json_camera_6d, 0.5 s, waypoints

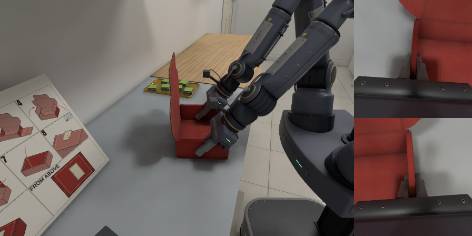R 84 -11 862, -60 66 45, 6 -53 85, 9. L 69 96 670, -63 64 44, 6 -53 85, 9. Base. Camera 468, -2 -85 -53
{"right": {"position": [0.084, -0.011, 0.862], "rotation": [-0.796, -0.535, -0.282, 0.056, -0.529, 0.847], "gripper": 0.009}, "left": {"position": [0.069, 0.096, 0.670], "rotation": [-0.776, -0.558, -0.292, 0.059, -0.526, 0.849], "gripper": 0.009}, "base": [0.000, 0.000, 0.000]}

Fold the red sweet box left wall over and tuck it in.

{"right": {"position": [0.083, -0.004, 0.868], "rotation": [-0.778, -0.563, -0.277, 0.077, -0.524, 0.848], "gripper": 0.008}, "left": {"position": [0.068, 0.109, 0.679], "rotation": [-0.783, -0.554, -0.282, 0.064, -0.522, 0.850], "gripper": 0.008}, "base": [0.000, 0.000, 0.000]}
